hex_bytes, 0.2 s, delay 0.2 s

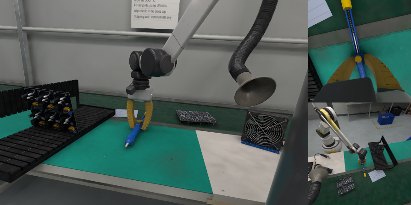R -44 274 599, 0 100 -2, 98 0 -17, 26. Camera 282, 2 26 96, 100 -6 0

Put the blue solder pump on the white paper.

7A195371E800800800FFF
